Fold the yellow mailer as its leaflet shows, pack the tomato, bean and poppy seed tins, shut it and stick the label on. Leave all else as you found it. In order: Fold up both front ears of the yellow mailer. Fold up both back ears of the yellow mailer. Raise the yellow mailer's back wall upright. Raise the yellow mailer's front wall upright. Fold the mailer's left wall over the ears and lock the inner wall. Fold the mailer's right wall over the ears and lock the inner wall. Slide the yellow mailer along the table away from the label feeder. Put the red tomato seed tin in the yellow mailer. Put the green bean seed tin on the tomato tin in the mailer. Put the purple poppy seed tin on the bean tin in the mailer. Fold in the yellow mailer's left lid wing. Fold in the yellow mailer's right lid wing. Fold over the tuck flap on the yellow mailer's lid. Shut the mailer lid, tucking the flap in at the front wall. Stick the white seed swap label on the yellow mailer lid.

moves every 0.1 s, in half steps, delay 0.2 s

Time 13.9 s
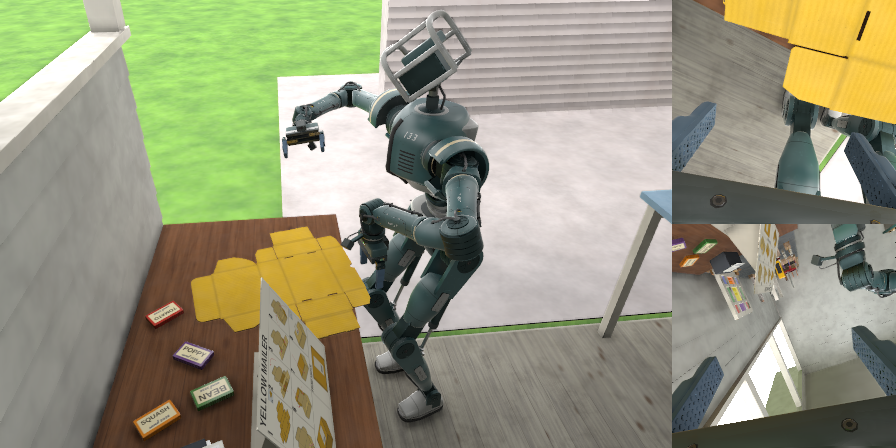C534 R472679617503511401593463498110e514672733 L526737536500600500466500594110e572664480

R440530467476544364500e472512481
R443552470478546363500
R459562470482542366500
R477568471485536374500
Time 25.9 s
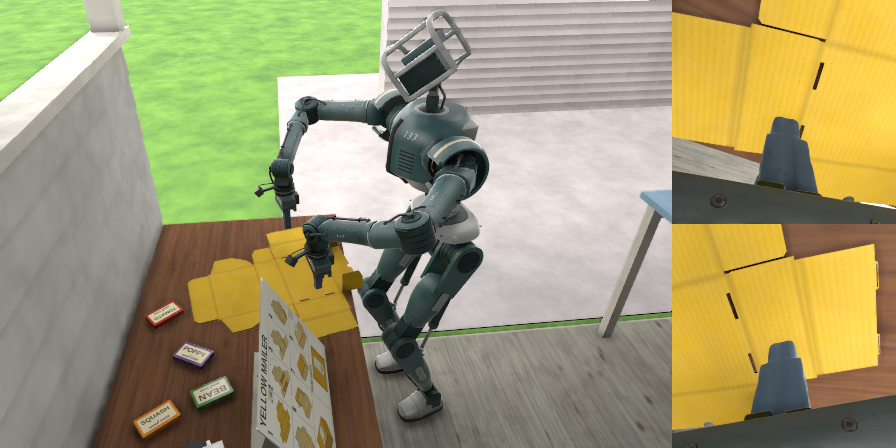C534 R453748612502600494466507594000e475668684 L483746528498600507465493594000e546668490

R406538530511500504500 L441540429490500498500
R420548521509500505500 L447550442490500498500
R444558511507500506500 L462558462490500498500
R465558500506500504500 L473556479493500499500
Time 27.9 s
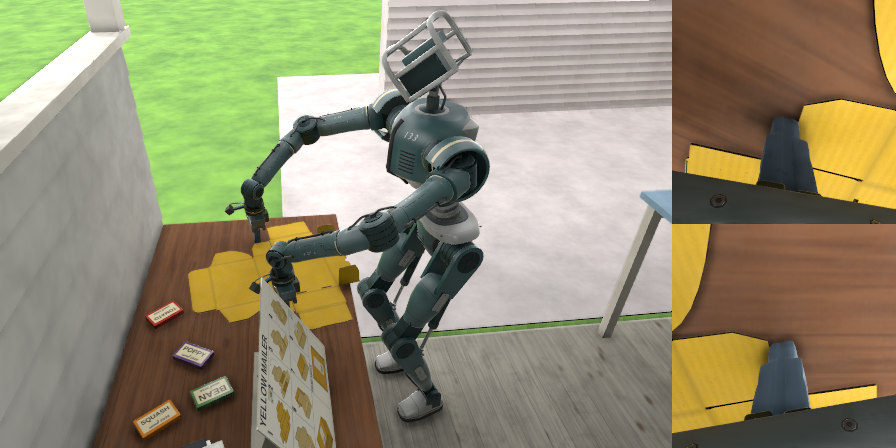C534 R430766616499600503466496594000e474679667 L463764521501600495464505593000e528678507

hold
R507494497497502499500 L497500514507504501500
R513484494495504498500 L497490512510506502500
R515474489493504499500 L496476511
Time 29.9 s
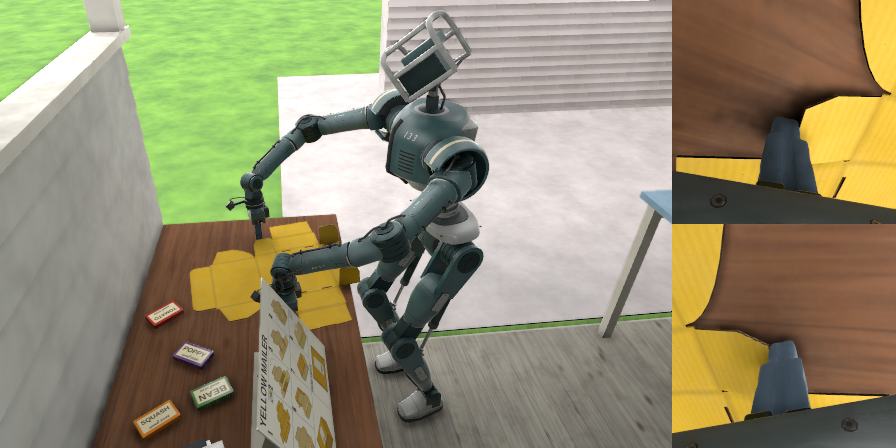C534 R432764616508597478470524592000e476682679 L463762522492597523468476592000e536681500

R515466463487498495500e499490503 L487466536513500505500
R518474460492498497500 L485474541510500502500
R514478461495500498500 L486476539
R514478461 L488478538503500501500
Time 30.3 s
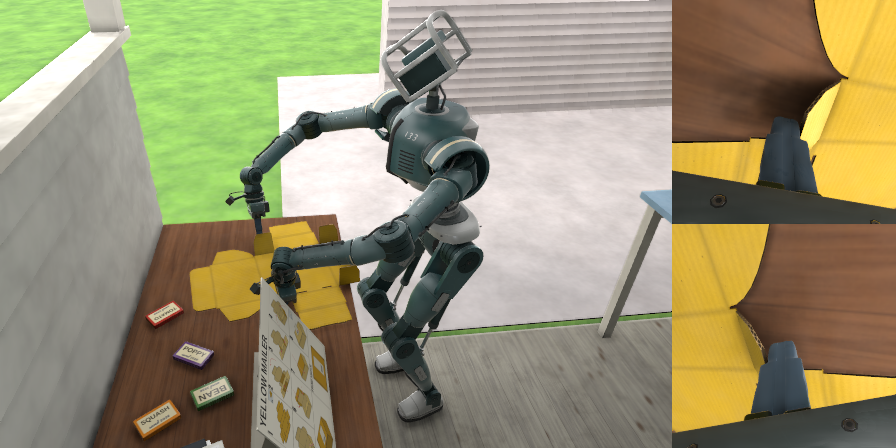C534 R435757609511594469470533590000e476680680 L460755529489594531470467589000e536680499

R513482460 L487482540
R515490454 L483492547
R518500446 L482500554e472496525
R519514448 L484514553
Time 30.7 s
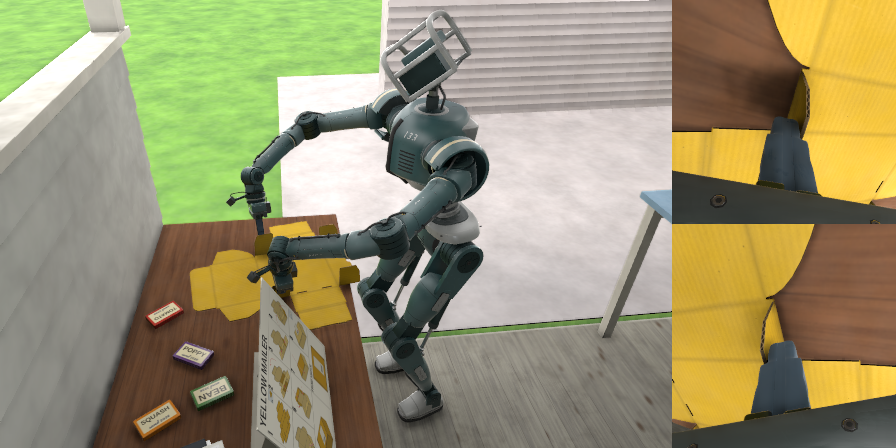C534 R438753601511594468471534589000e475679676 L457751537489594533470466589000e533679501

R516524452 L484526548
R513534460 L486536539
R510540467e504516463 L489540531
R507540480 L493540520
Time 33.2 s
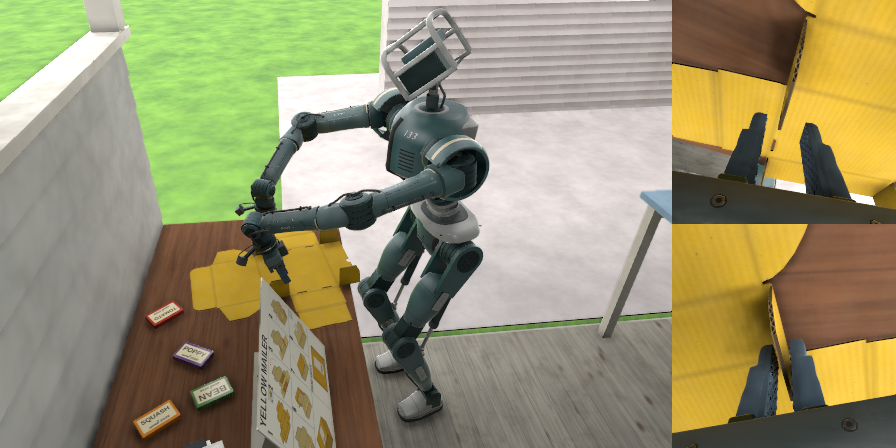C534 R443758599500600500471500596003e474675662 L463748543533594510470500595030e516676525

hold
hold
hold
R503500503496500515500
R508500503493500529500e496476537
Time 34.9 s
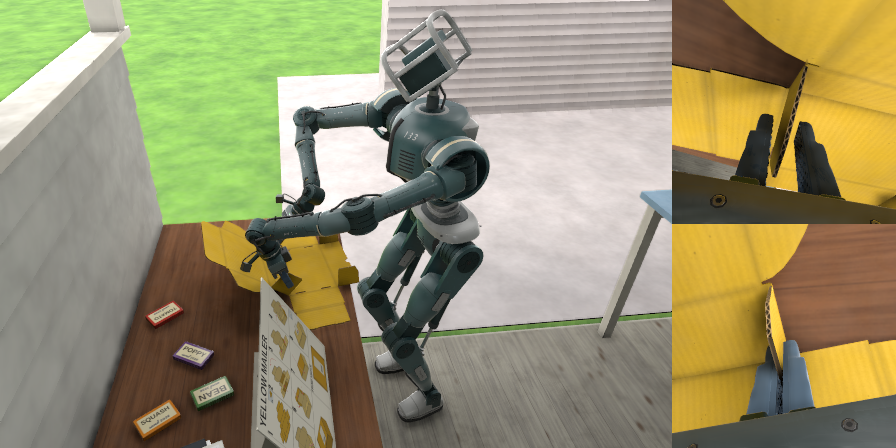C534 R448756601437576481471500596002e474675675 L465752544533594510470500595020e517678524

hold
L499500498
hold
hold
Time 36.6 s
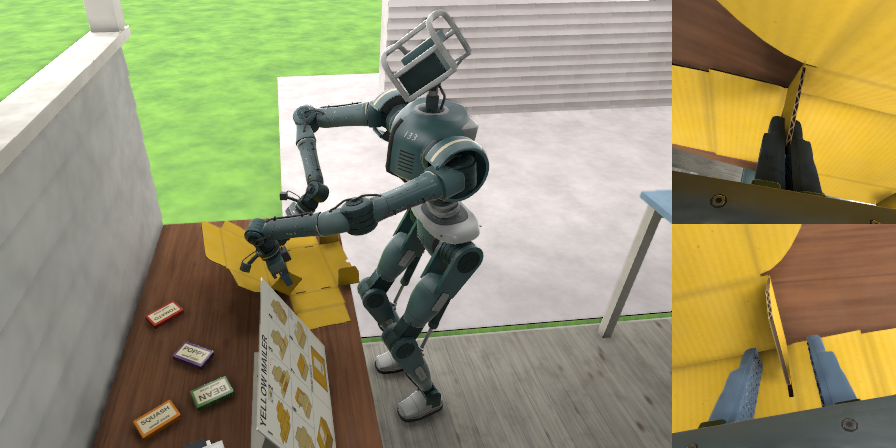C534 R454751603438576481471500596040e474672678 L465752544531594510470500595002e517678523

R588502527494500527500e504546489 L516512502488500538500
R585518526492500527490e508564477 L515514500488500538500
R582528523491500525500e517586479 L513516501488500538500
R571538519493500520500e531602495 L513518501489500535500
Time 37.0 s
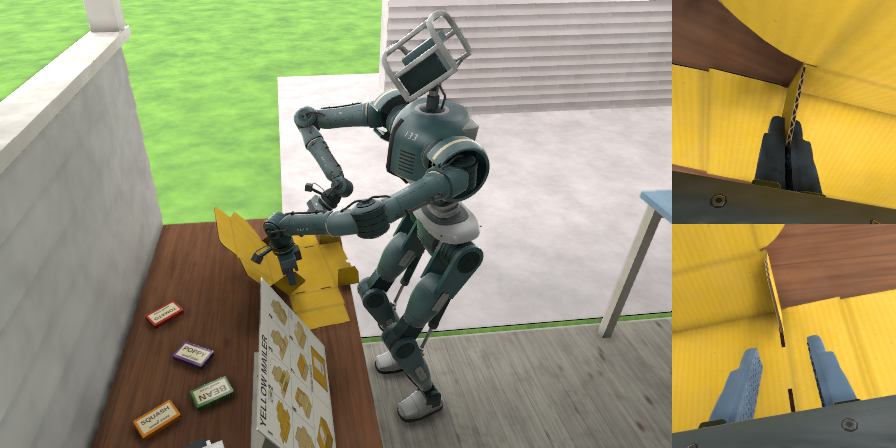C534 R472749608426564478471500596040e475679676 L467752545506600502470500595002e525671509

R557550517496500515500e542604510 L513518501489500535500
R533554510498500510500e540584518 L513520501489500535500
R502546499498500505491e531552521 L514522503488500533500
R485530496499500503470e519526518 L514522503488500533500
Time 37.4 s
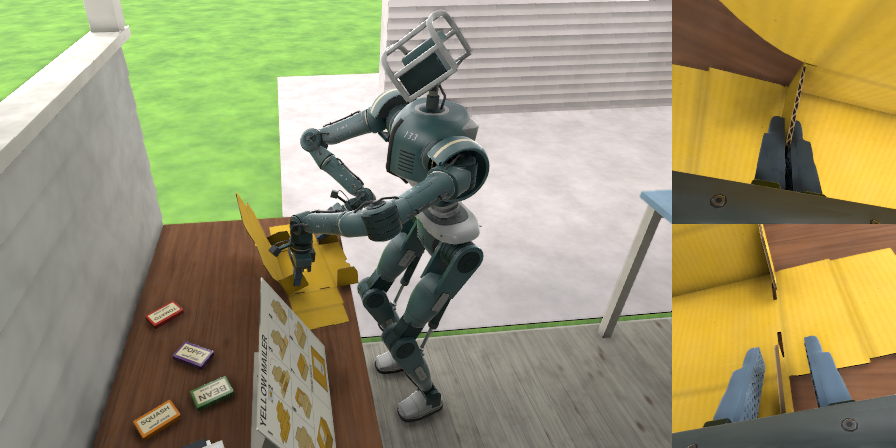C534 R484758612419554476471500596030e482699677 L470754546479598494470499595002e530668502

R488514498 L512522503490502533500
L510518502492502523500
L505514502496500511500
hold
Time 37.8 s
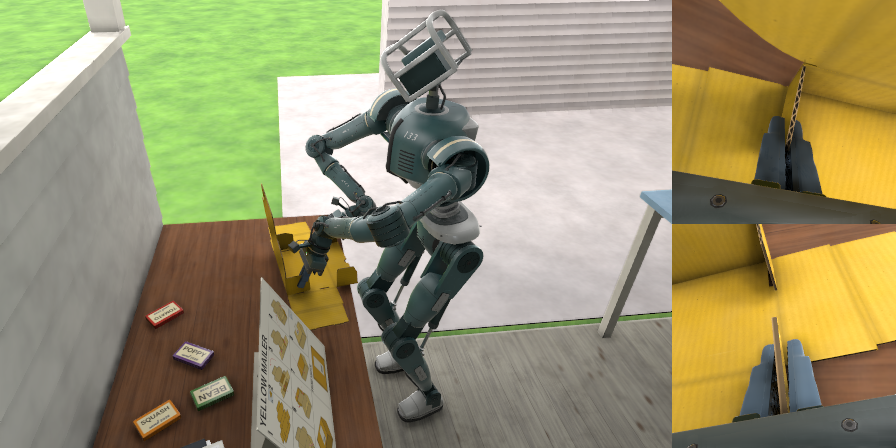C534 R483762611419552475471500596003e485703679 L472756547456589487471499596002e533671500

hold
hold
R494506501506500484500
R488508498510500472500
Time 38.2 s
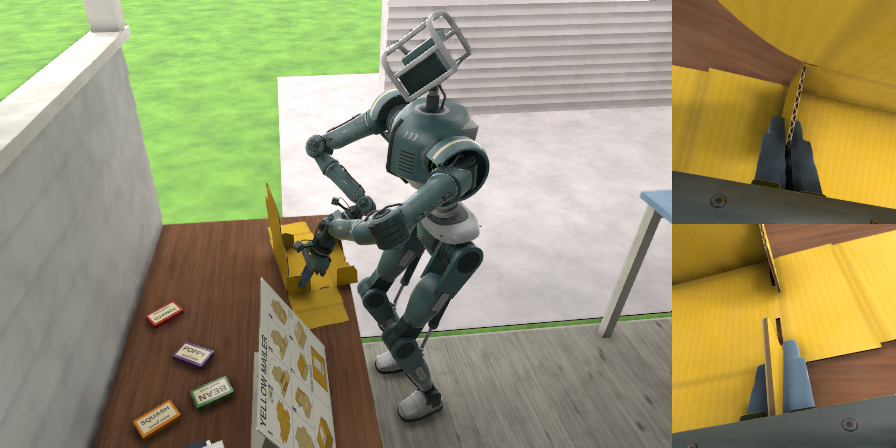C534 R483762611419552475471500596002e485703679 L472756547454588487470499595002e533672500

R487508499511500465500
R488510498511500465500
R490510498511500465500e484464509
R493512499513502464500
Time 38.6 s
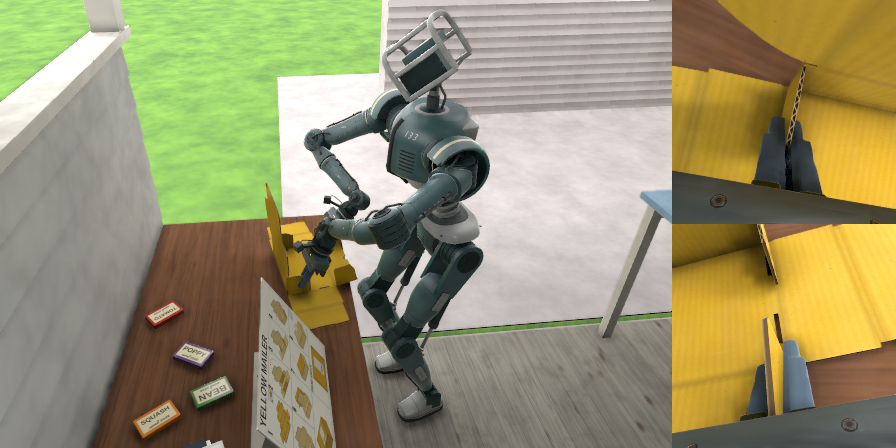C534 R481762611432570479470500595002e483697683 L472756546454588486470499595002e534672500

R493512499512502462500
R495512498510502463500
R495514498510502463500
R495514498511502465500
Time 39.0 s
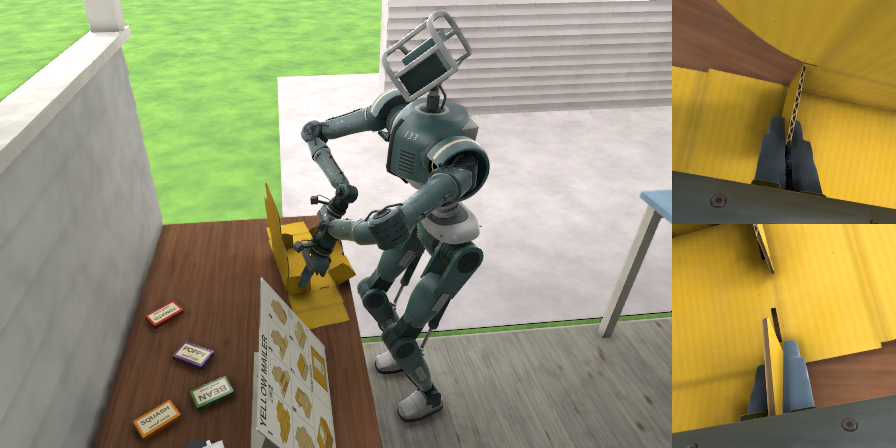C534 R480763611451586485470500595002e480690685 L472756546454588486470499595002e533672500

R495514498511502465500e490478491
R495516498511502465500e490480487
R497516497511502465500
R494516496510502467522
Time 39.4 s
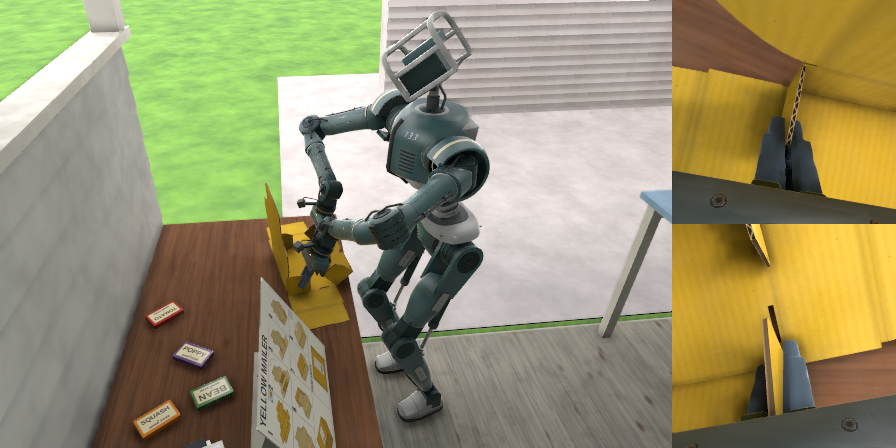C534 R480764611474596492470500596002e478685684 L472756546454588486470499595002e534672500

R484514494504500485500
R472508490498500505500
R464506492496502517500
R461506491495502519500
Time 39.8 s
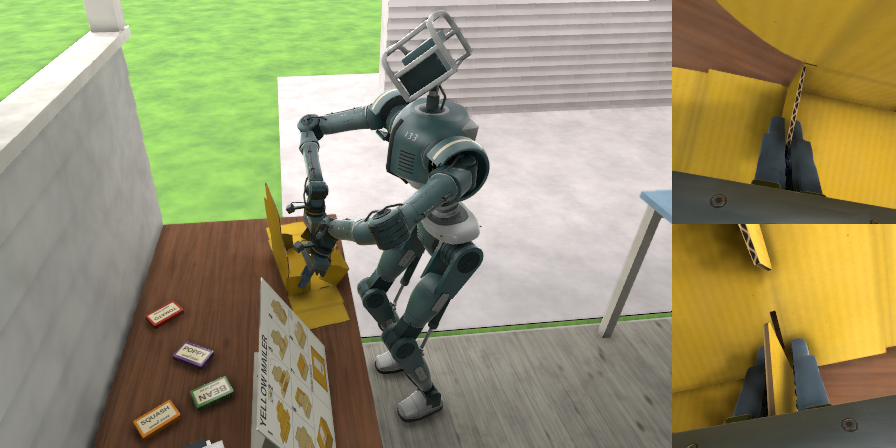C534 R477765609485599495470500596024e477684682 L472756546454588486470499595002e534672499

R460506489493500520500
R463506490495500518500
R464506492495500518500e499500494
R463504490495500519500
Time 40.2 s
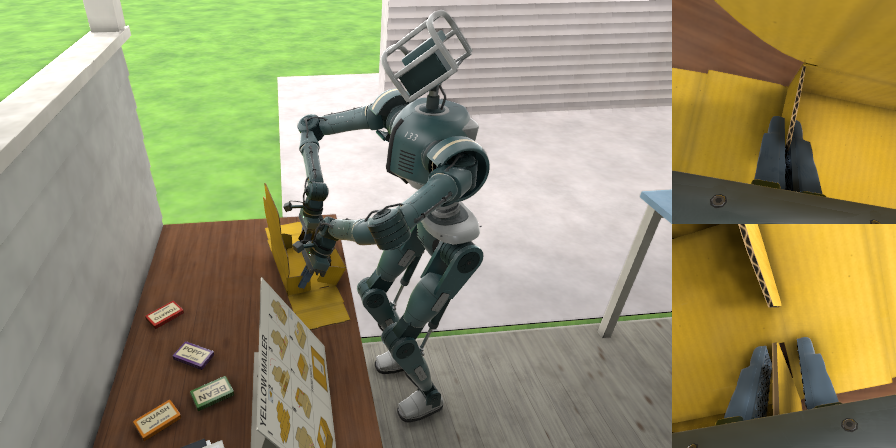C534 R470764607472596491471500596024e478685682 L472756546454588486470499595002e534672499

R463504490493500520500
R463504490493500520500
R463504490492500523500
R466504491494500522476
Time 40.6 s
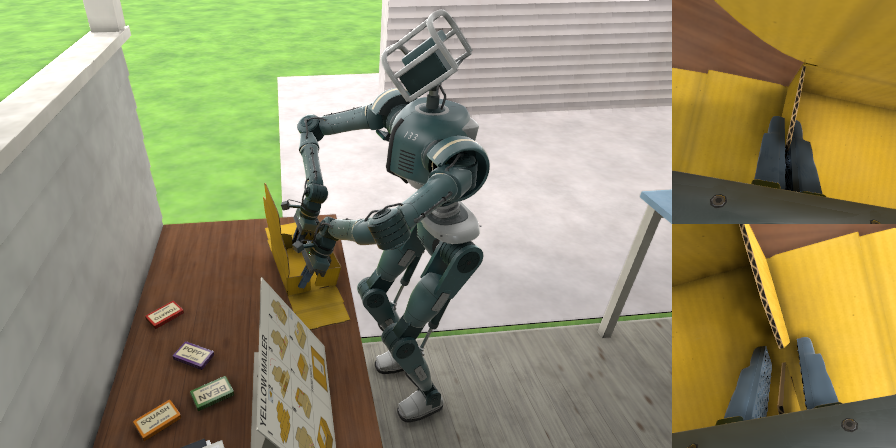C534 R462763605460591488471500596024e477685681 L472756546454588486470499595002e534672500

R479506496495500513500
R491506499
hold
hold
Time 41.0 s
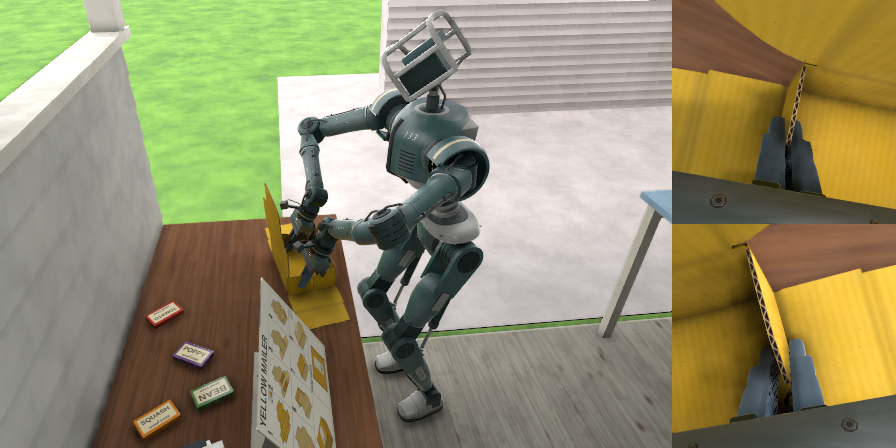C534 R458763604451586485471500596003e478686681 L472756546454588486470499595002e534672500

hold
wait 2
L500508500500500496526
hold
hold
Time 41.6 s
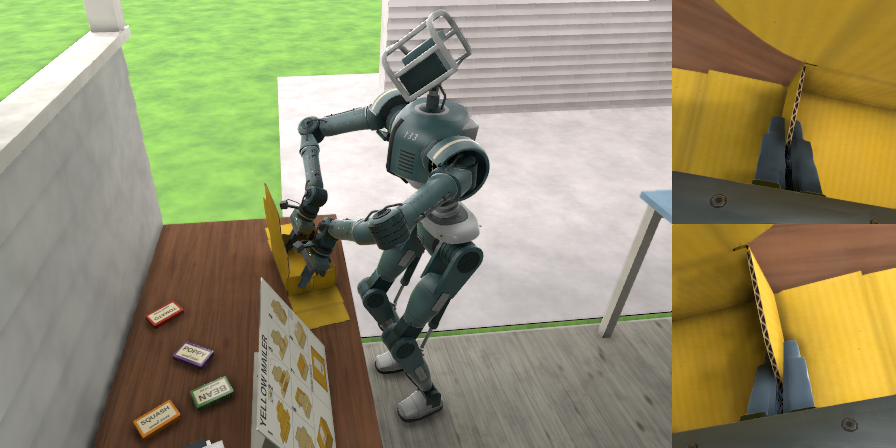C534 R458763604451586485470500595002e478686681 L472756546454588486470499595002e533672500

L500502500
hold
hold
L507484501
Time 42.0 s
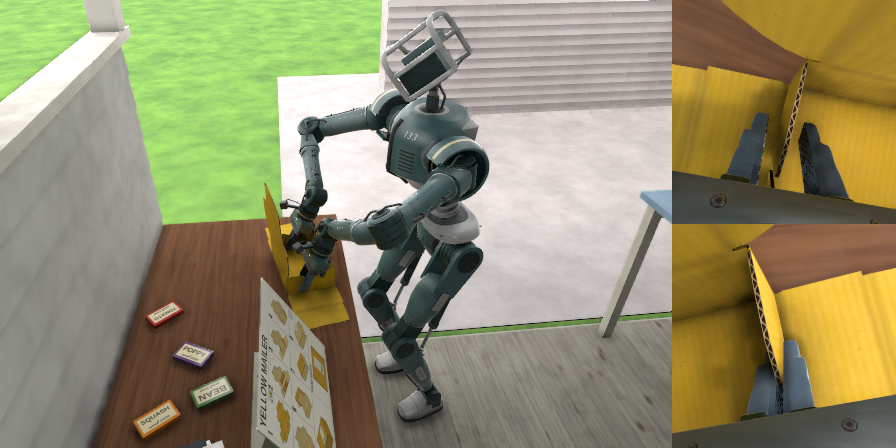C534 R458763604451586485470500596002e478686681 L472757546456589486470499595028e533672500

L522452506
L535430505501500502472e524458474
L540428496503500503500e533456471
L538444473509498505500
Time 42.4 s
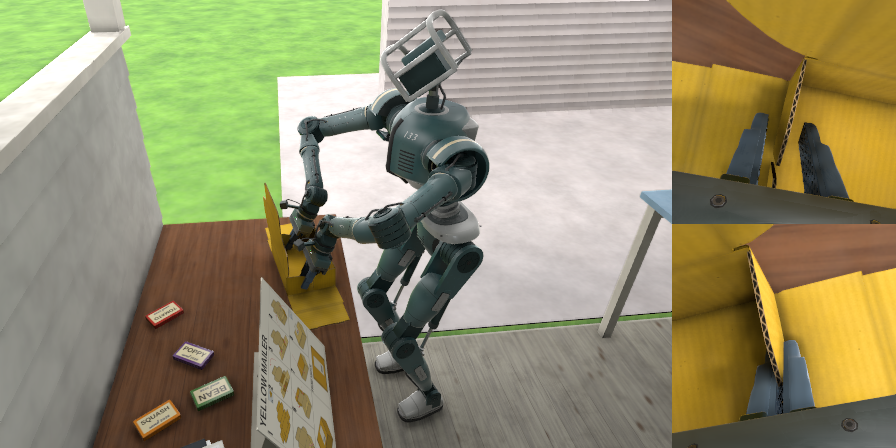C534 R458763604451586485470500595002e478686681 L476751547456589487470499595028e536667497

L537468438515496509500
L533490414518496512500
L528504407518498512500
L521516408517498510500e610506463
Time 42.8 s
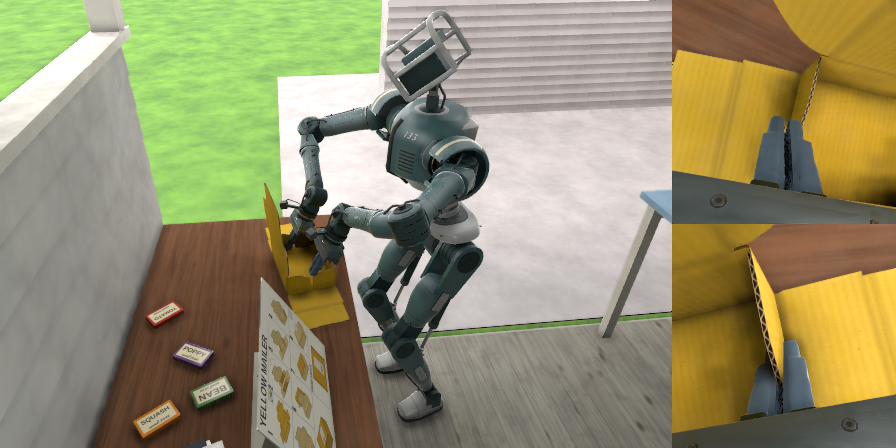C534 R458763604451586485470500595002e478686681 L484741539451587492469491594000e554663485

R500506500496502500500 L514528411514498507500e586504478
R500506500493502499500 L506534413513500505500
R500506500490502498500 L504540413512500503500
R500506500490502498500 L504544422512500503500e540516496
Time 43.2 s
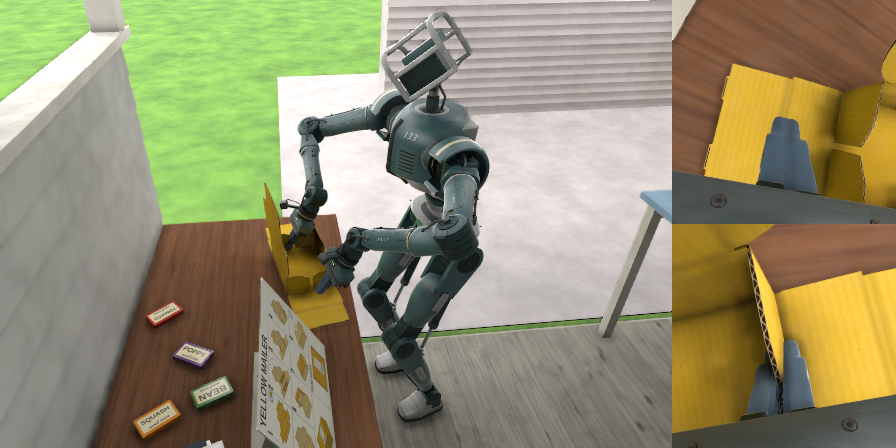C534 R458763604452586484470501596002e478686682 L488744519445584502469478592000e574665480

R500506500491502499500 L503550436511500504500
R500506500493502499500 L500554461510500502500
L498556490507500501500e488526503
L493544514505500502500
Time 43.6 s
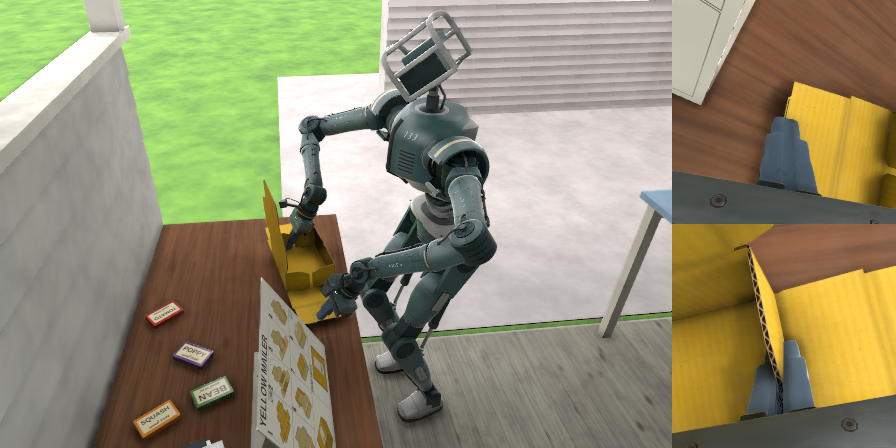C534 R458763604453586480471506595002e479686685 L489754504443581509470469590000e578668479

L490524528
L488494533508498503500
L490472533520500507500
R502506499500500500500 L490454528525500507500
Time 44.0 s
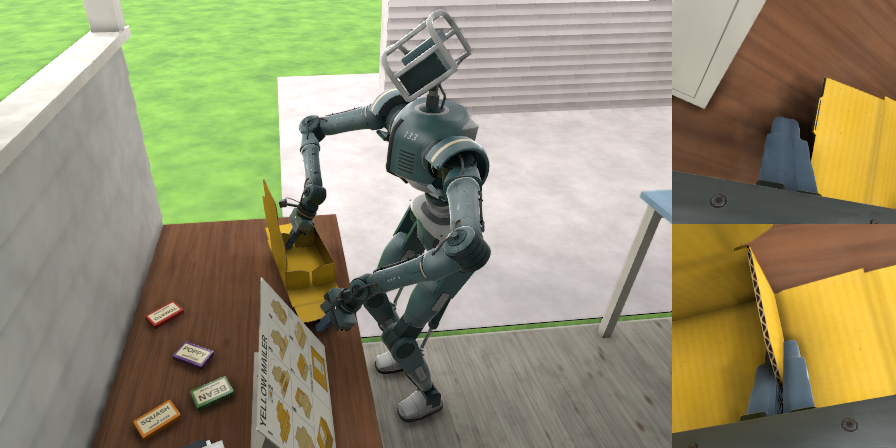C534 R458763604453586479471507595002e479686685 L487761507442580512470465589000e576672480

R501506497503500501500 L487442532520500507500
R502506495503500503500 L486438539512500503500
R502506495503500503500 L486440539
R502506495503500503500 L485448541503502501530
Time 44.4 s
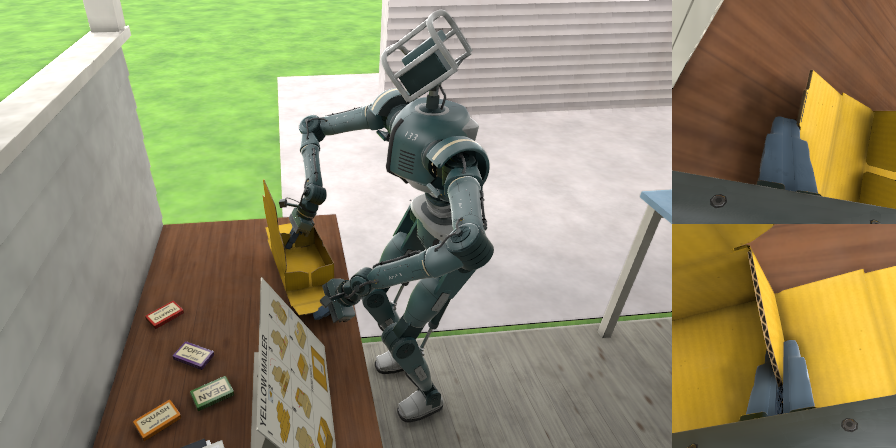C534 R457763604452586482471504596002e478686683 L485751512438575522471452583000e578668479

R503506497503500503500e496498486 L482454545
L481468552501500502540
L480484554500498500538
L481502556500500500500
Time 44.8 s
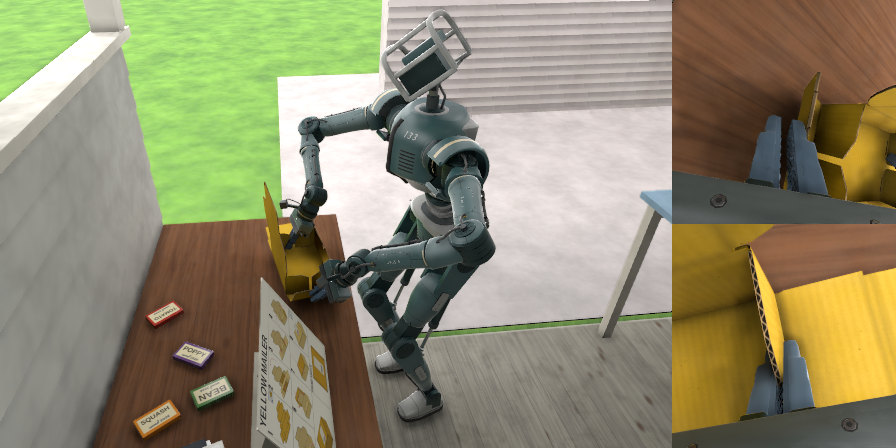C534 R457763604451586486471500596002e478685681 L482741521438574524472450582016e577667479

R502506495498498501500 L481518558e454518509
L483516551e458516509
L485514546e463516510
L484512544e464518511
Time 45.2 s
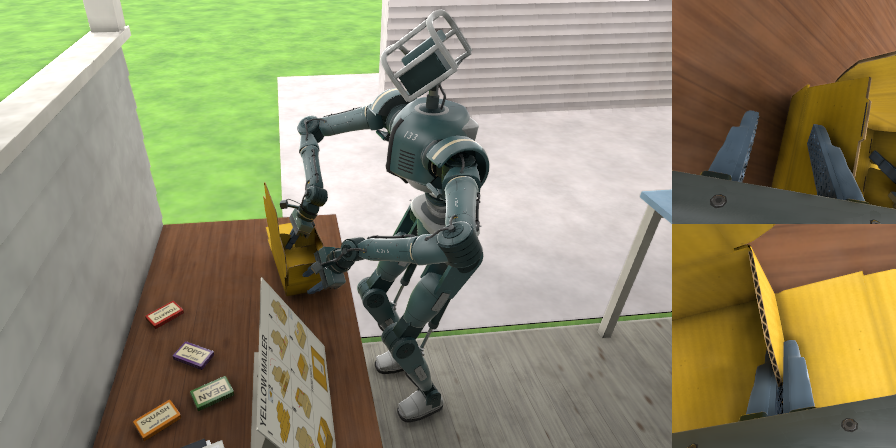C534 R457763604451586486471500596002e478686681 L478741532437574524472450582050e568670481

L483514542e464522513
L485512541e465522515
L485514541e465520515
L486514543496500500500e460516517
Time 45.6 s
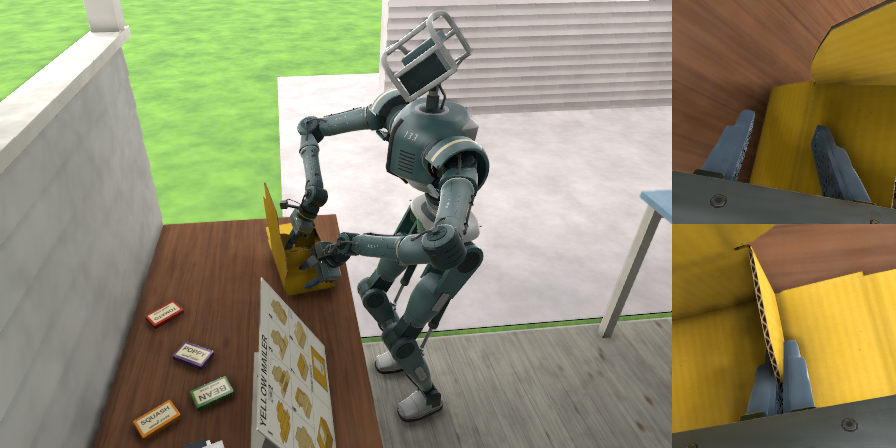C534 R457763604451586486471500596002e478686681 L475743541437574524472450582050e561674483

L489518540489502496500e451514523
L491522530479502492500
L496524515471500489500
L498518505473500492500
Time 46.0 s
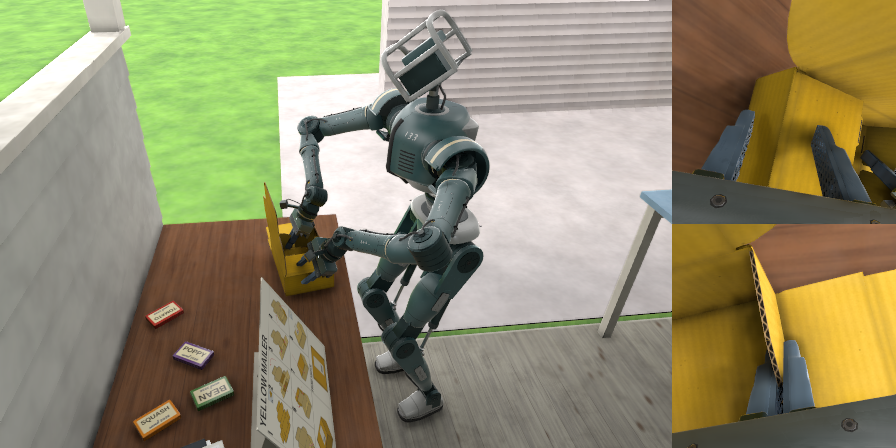C534 R457763604451586486472500596002e478686681 L473746549439576520471455584050e552677487

L500510500485500496500
L499504498
L498502496499500498500
hold
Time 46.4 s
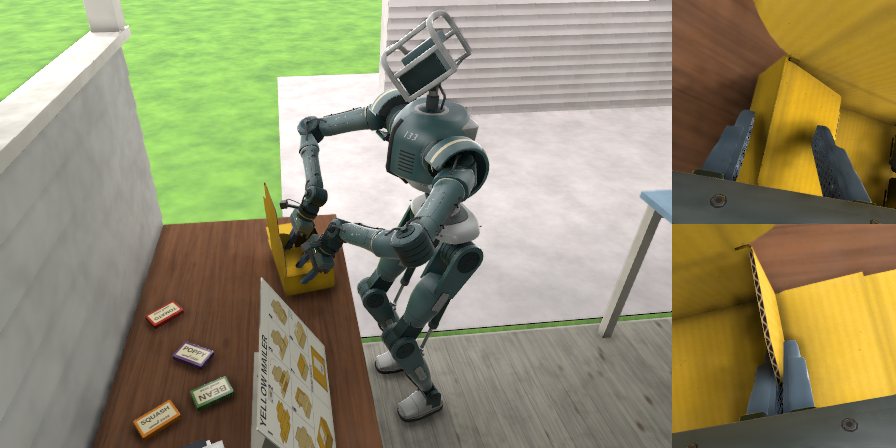C534 R457763604451586486471500596002e478686681 L472749551442581509469469590050e547677491

hold
L499510498487500495500
L497518499475500491500
L497526503467500490500
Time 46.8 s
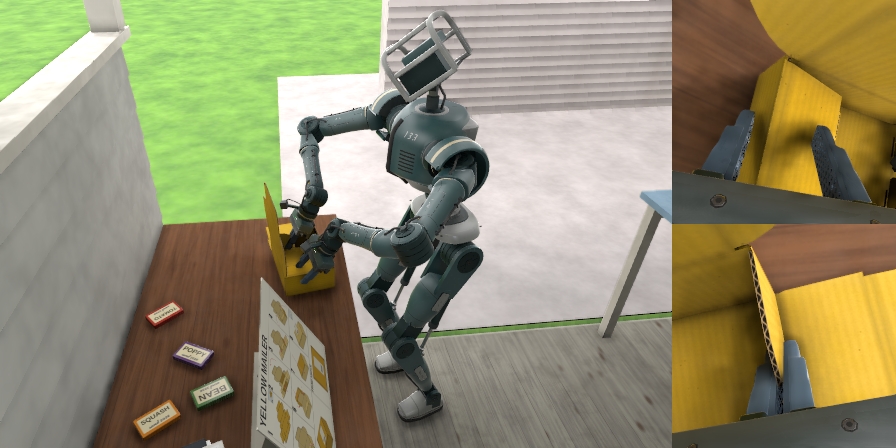C534 R457763604451586486471500596002e478686681 L472749550443582508469469590050e546677491

L498532501469500489500e448502540
L500538500472500490500
L501538497475500493490
L505528487480500493500
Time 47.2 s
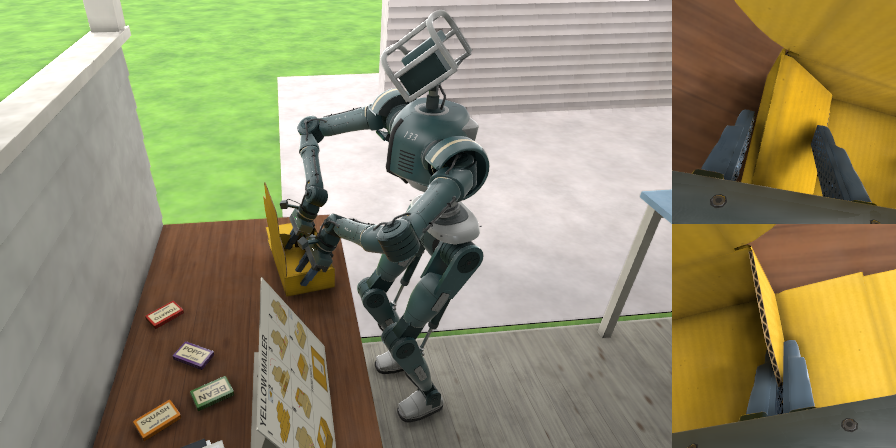C534 R457763604451586486471500596002e478686681 L472754551449585491468491594050e536677499

L509512475482500493500
L506502478
hold
hold
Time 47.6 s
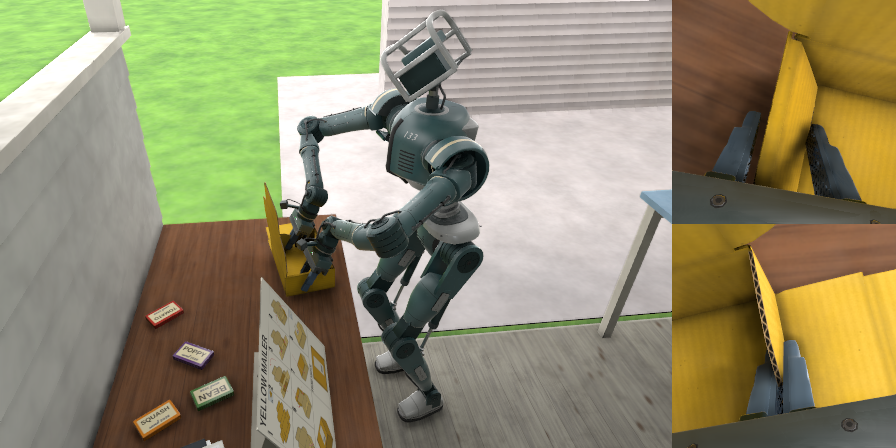C534 R458763604451586485471500596002e478686681 L473758548453585479468506595040e533679501

L498500496499500498460
hold
hold
L499500494498498501500
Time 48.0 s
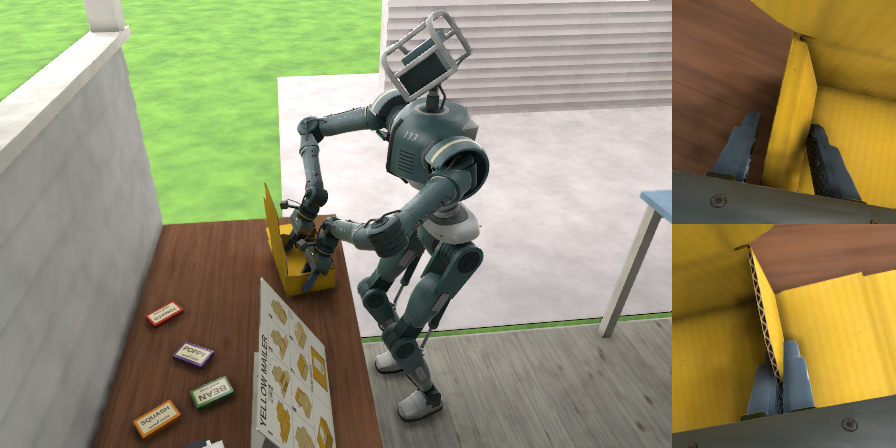C534 R458763603451586485471500596002e478686681 L473758548453586479469506595035e533678501

L500504496
hold
hold
hold
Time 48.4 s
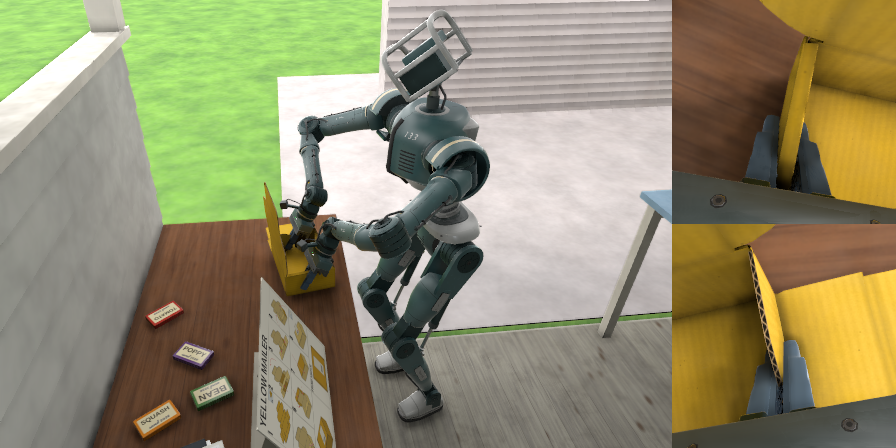C534 R457763604451586484471501596002e478686681 L474757547452586482469503595009e535678499

hold
L498506501497496499500
L498506501503496501500
L498504501503496501500
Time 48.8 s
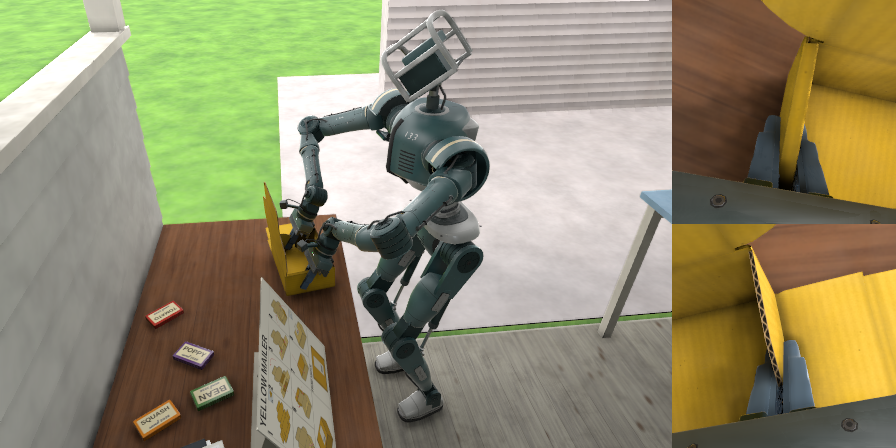C534 R457763604451586485471500596002e478686681 L474758547451586483469501595008e536678499

hold
hold
R502506499500500500526
hold
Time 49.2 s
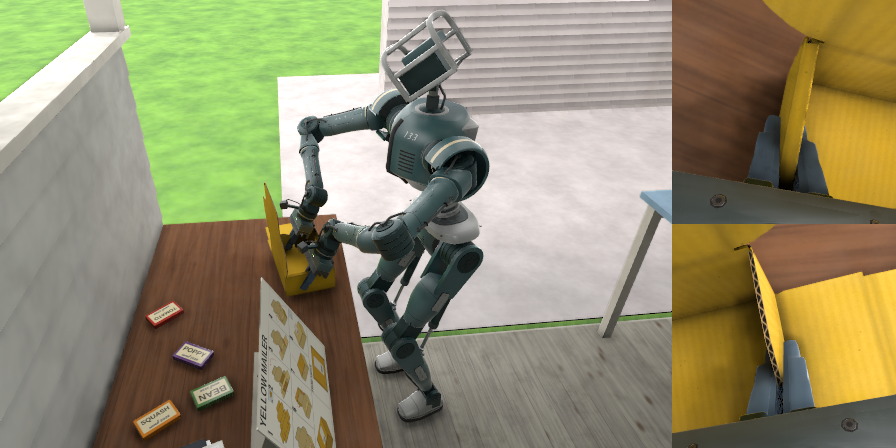C534 R457763604451586485471500596002e478686681 L474758547451586484469500595008e536679499

hold
hold
hold
hold
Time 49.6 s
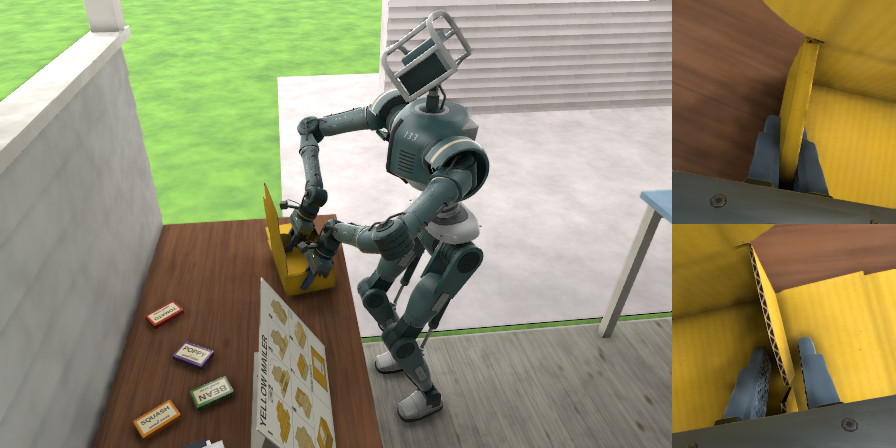C534 R458763604451586485471500596028e478686681 L474758547451586484469500595008e536679499

R504500500
R518476505
R535446511
R543426514
R542426517498500501472e497464523
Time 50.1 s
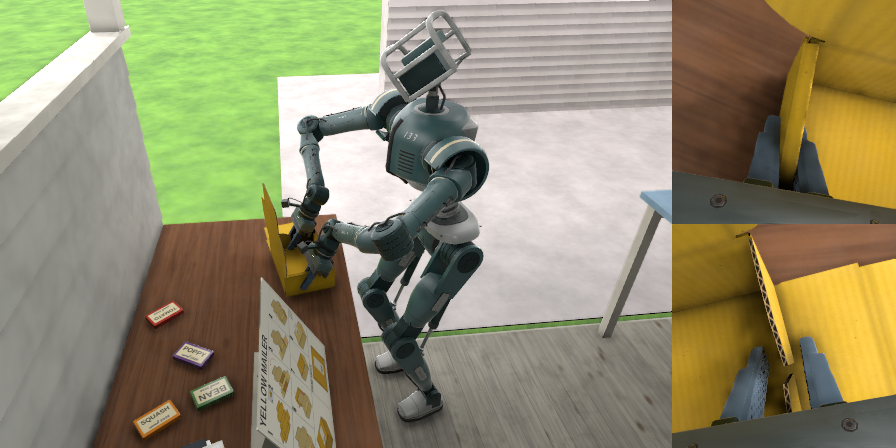C534 R461758605451586485471500596028e477684683 L473758547451586484468500595008e536679499

R523438529495500498500
R499452544490500498500
R473470564485500496500
R456486574482500493500
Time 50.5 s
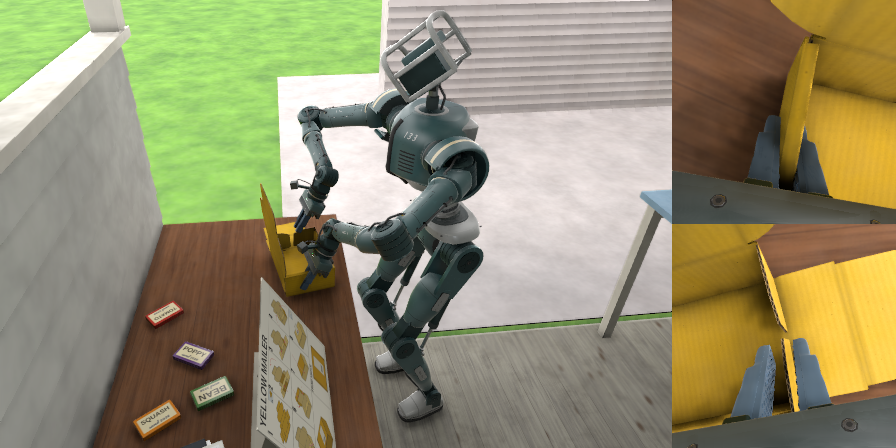C534 R466745611452586482471504596008e479677692 L473758547451586484468500595008e536679499

R446500578480498493500e560474609
R446510578481498495500
R447520575485500496500 L500500500503500501500
R450530572487500495500 L502500499504500500500
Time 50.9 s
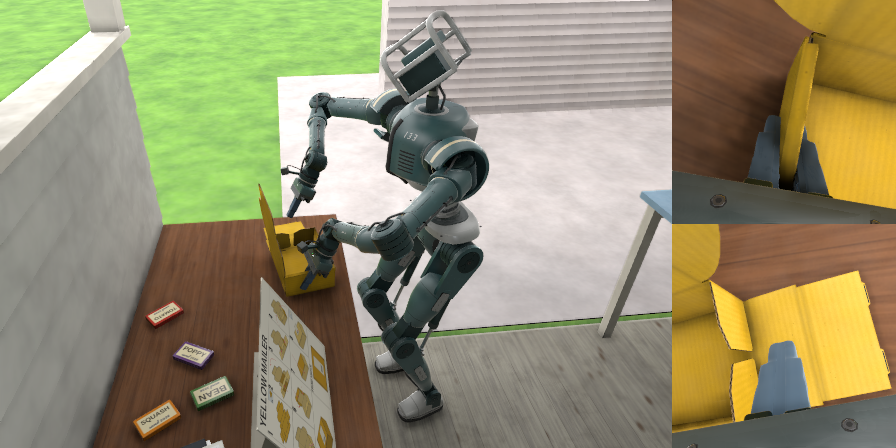C534 R456744627455584470470518594000e491672714 L473758547451586484468500595008e536679499

R452536571488500497500 L500500500507500501500
R455538567488502497500 L500500500508500503500
R460544559488502497500 L500500500508500503500
R470550541488500498500 L501500497508500503500
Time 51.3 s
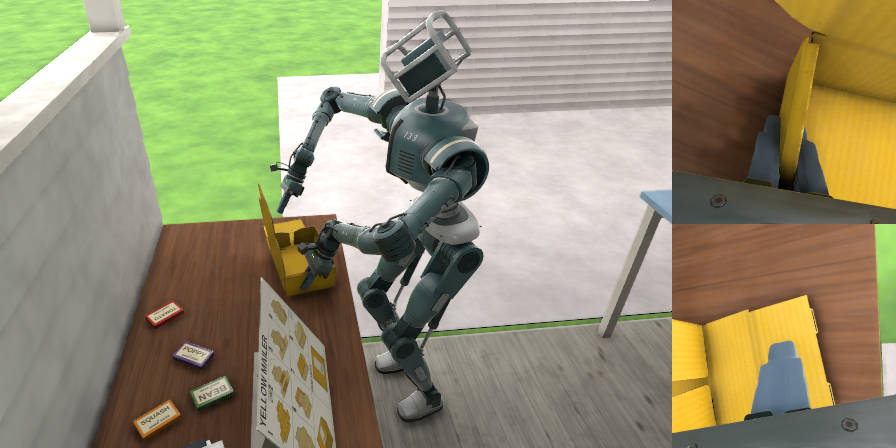C534 R446751642458583462471527592000e499672723 L473758547450586487468496595008e538679497

R484556518492500497500e492512491 Le505494496
R498554494495500498500e484516483
R508532477
R513510468497500499500 L500500500
